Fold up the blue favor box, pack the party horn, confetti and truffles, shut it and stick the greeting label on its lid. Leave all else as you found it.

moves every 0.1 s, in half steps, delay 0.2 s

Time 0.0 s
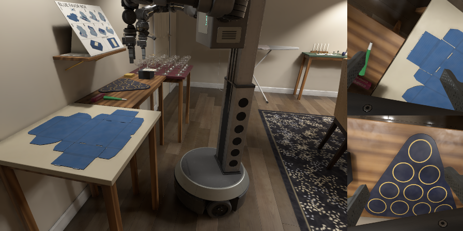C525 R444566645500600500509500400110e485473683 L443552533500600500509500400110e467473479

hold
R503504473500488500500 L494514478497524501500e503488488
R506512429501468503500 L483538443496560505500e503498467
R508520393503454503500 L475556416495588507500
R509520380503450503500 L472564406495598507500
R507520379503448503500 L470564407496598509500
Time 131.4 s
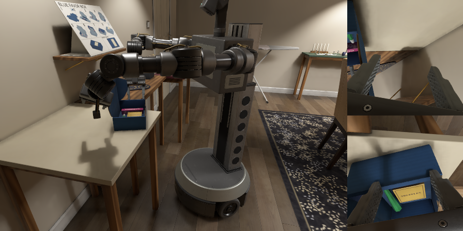C525 R447603520505589455600500510070e440534611 L415581447457560568411459480070e509533421

hold
hold
R500524500 L522500509496520500506
R500528500 L547498522492542503510
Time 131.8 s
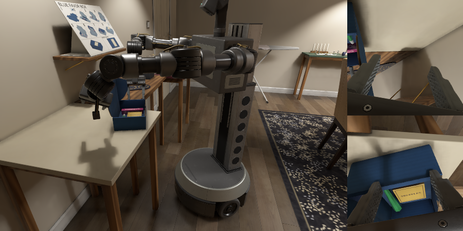C525 R447603520505589455600500510070e440534611 L415582446457560568411459480070e509534421

L559496531490552504500
L557500535491552505500
L549498542494550504500
L541500552497542503491
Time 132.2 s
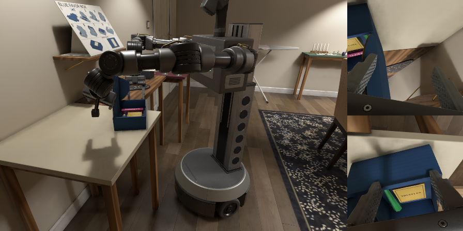C525 R447603520505589455600500510070e440534612 L422581450471563573410456502080e508529423

R500526500 L524504558501520492500
L509512556504498480477
L494518545505478467500
L488520538504468460484e484516513
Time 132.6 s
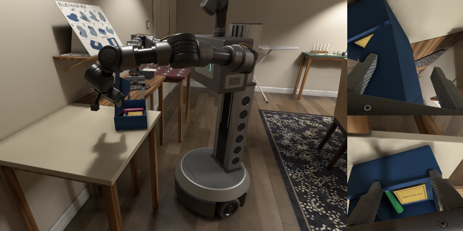C525 R447603520506589455599499510070e440534612 L431581459490565576414456527073e506525427

L487518531504466460500e485516515
L487518527507468464479e487520514
L486518522506472470500
L485516511506472476479
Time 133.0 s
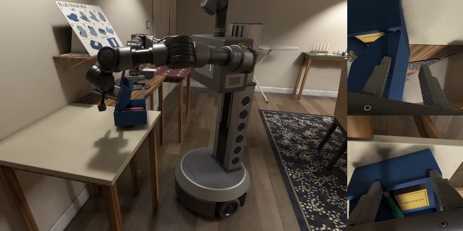C525 R446604522505590456600499510070e440534612 L430583465492565575403477510042e503527430

L485508505503476484500
L488506502503480488500
L490504502500488494497
L493502501501494498515
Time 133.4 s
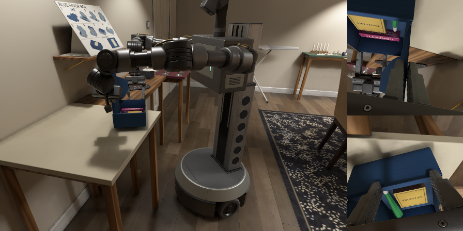C525 R447604520505589455600499509070e440534612 L428585468490564576401493492007e502530431

L498500499499502502500
L504502495500508504529
L511500489500510504500
L512500481500508504515
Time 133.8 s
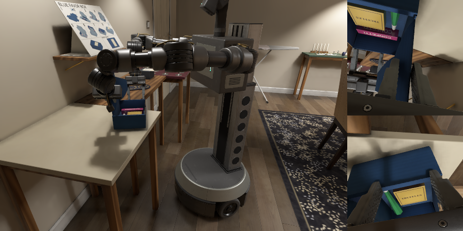C525 R447603520505589455600499509070e440534611 L428585468489565575401496488022e502530430

L512500457501496503500
L509500437499482502504
L517486440495474507500
L528466460488474512500
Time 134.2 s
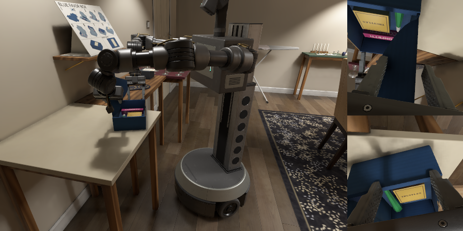C525 R447603519505589454600499509070e440535611 L431585465490564576401493492051e504529428

L538446481480476517500
L543438496476476520500
L542436509477480523500
L535440521484488523500e566476461
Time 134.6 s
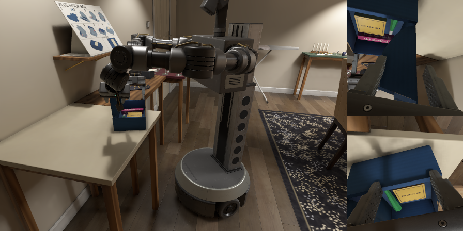C525 R447603519505589455600500509070e440535612 L436579456472568568404485476055e520530410

L522446540490502524500e536480482
L512452559496516524503e513490495
L501458574500526526500
L495460580503528525509
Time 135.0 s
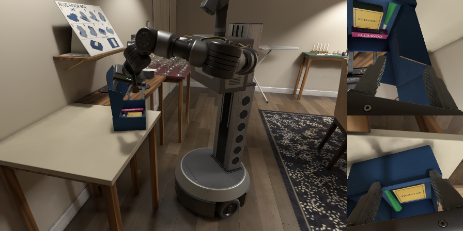C525 R447603519505589454600500509070e440535612 L444567460455570556411466471055e534527402

L485462578504528521500
L469462574504524517511
L442464556502516505500
L426470543502508496500
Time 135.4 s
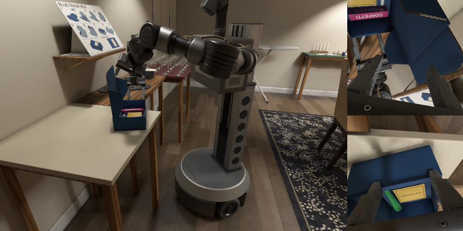C525 R447603519505589454600500509070e440535612 L444558475454562564414451486064e531527404

L442482524
hold
L495500496
hold
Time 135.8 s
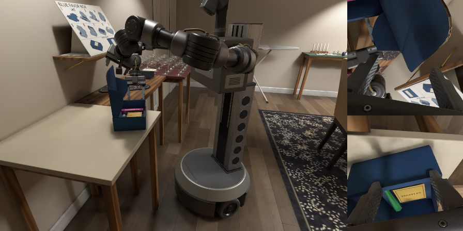C525 R447603519505589454600500509070e440535612 L432552484459560568414450492075e519522413

hold
L493530501500500500475
L490552498500500500460
L491550496500498500460
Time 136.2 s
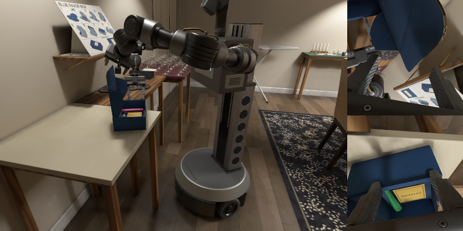C525 R447603519505589454600500509070e440535612 L432551484458560568414450492075e519522414

L494520498501498503460
L497504501500500504461
L497504501498500504460
L498504499499500502468
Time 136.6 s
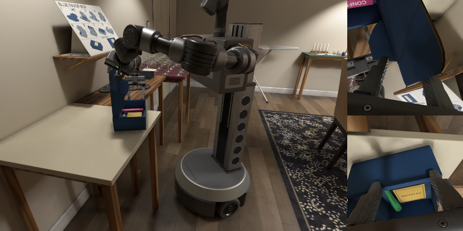C525 R447603519505589455600500509070e440535612 L431558483457560568414449491042e518527413

L499506497500500504500
L499506497499500517500e519514482
L503506499497500533500
L505508498496500542500
